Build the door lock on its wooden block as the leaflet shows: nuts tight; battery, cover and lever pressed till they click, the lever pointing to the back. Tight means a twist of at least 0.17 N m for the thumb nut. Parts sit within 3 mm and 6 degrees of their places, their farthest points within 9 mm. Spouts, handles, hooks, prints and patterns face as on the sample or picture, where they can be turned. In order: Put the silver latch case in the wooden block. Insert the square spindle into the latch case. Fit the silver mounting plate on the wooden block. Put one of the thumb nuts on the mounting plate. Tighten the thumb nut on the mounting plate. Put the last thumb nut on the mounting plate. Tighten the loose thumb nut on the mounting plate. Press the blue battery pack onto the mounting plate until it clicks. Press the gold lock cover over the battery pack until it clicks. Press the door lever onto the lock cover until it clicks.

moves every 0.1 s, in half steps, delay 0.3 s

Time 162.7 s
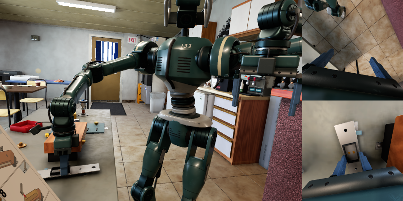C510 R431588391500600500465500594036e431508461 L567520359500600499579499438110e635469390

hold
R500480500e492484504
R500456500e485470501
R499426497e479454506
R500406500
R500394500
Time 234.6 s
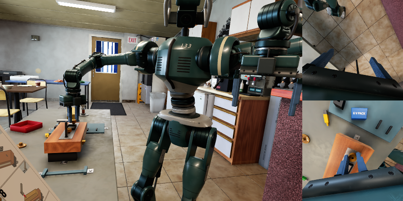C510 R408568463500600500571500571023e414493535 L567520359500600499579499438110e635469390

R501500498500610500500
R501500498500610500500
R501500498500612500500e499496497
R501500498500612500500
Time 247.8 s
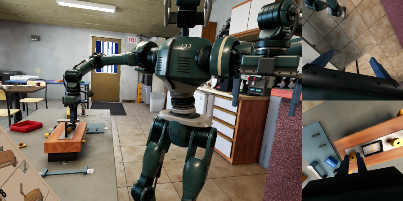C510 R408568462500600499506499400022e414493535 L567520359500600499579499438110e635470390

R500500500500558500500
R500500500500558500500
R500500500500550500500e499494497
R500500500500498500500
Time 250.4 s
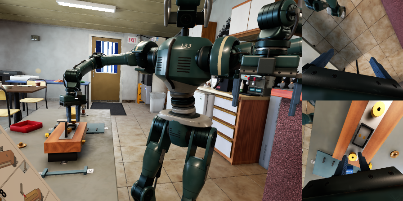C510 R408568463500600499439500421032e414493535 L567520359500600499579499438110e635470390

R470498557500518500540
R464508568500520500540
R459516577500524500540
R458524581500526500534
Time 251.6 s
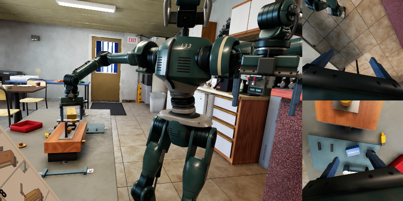C510 R393576490500600499418499442084e422488552 L567520359500600499579499438110e635470390

R498534499503498499500
R498542499
R498538499
R500534500
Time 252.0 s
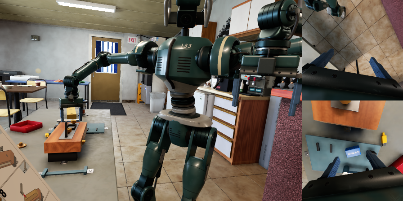C510 R393579490500600500418500442076e421489551 L567520359500600499579499438110e635470390

R500528500
R500516500
hold
hold
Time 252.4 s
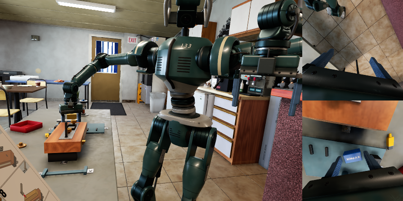C510 R393587490501600500419501441066e420492548 L567520359500600499579499438110e635470390

R500498500500500500460
R500500500500500500460
R500500500500500500460
R500500500500500500460
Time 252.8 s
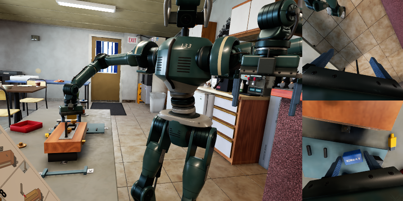C510 R393588490500600500419501441066e419492547 L567520359500600499579499438110e635470390

R500500500500500500490
R500500500500500500490
R500500500500500500490
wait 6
R500502500
hold
hold
R500480500
R500454500
R501422498
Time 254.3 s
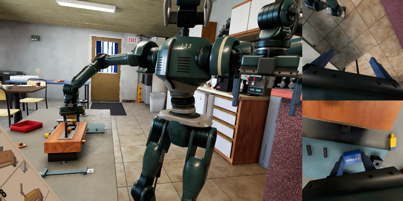C510 R393588490500600500419500441049e419492547 L567520359500600499579499438110e635470390

R502404494500498500500
R506404483500486500500
R515420469500474500500
R521448452500462500500
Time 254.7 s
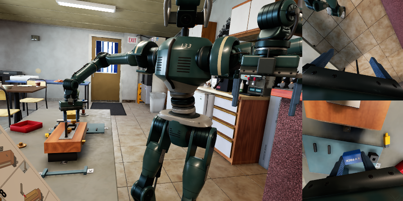C510 R393579490500600500419500441049e421490551 L567520359500600499579499438110e635470390

R527470439501452498500
R533484427501442498500
R537488417500434500500
R537490416500432500500e471514435
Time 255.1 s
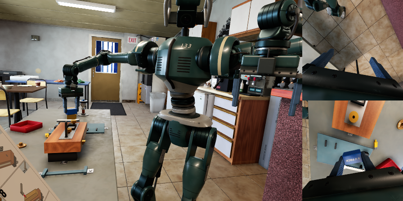C510 R396562484500600500430500428049e422487552 L567520359500600499579499438110e635470390

R537488416498434499500e474512428
R536488419498436499500e478508429
R533494427500442500500
R527502439500452500500
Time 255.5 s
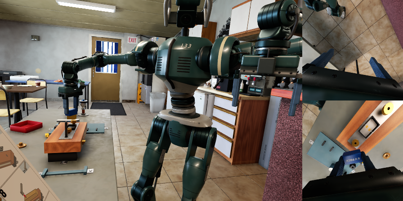C510 R403559467500600500470500404049e416491540 L567520359500600499579499438110e635470390

R521512452498462499500
R511526474498478499500
R505534491500492500500
R500524500
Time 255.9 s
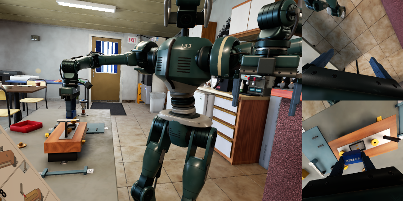C510 R410557451500600501513500401049e411493525 L567520359500600499579499438110e635470390

R500508500
hold
hold
R500506500
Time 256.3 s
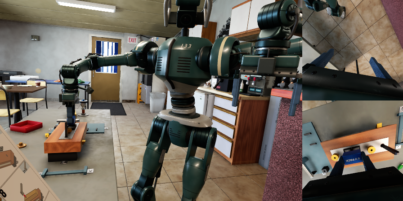C510 R411563447500600500523500403049e411496522 L567520359500600499579499438110e635470390

R500512500
R500514500
R500512500
R500512500
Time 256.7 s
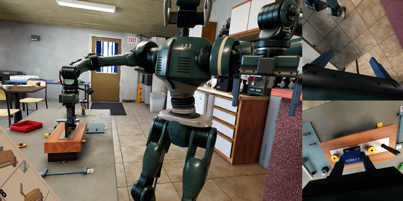C510 R411564447500600500523500403049e411496522 L567520359500600499579499438110e635470390

R500512500
R500512500
R500510500
hold
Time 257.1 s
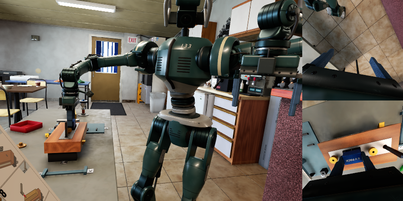C510 R411567447500600500523500403049e411497521 L567520359500600499579499438110e635470390

R500502500
hold
hold
R500508500
R500512500
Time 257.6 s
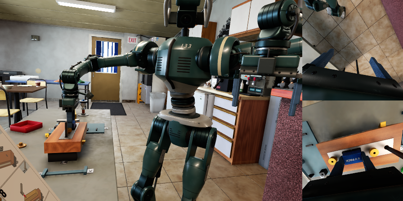C510 R411568447500600500523500403049e411498521 L567520359500600499579499438110e635470390

R500518500
R500524500501498498500
hold
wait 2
R501530503
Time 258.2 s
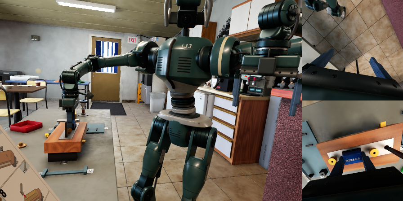C510 R411568447500600500523500403049e411498521 L567520359500600499579499438110e635470390

R501536503
R501538503
hold
R501538503501500498500
hold
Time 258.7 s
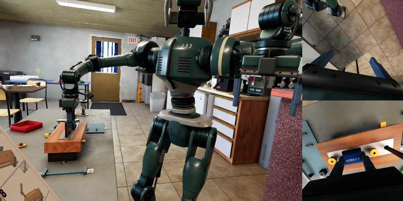C510 R411568447500600500524500403049e411498521 L568520359500600499579500438110e635470390

R502534501
R502526501
R502516501
R502506501
R502498501
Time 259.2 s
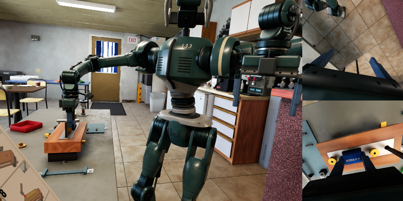C510 R411569447500600500524500403049e411498521 L568520359500600499579500438110e635470390

hold
hold
R500496500
hold
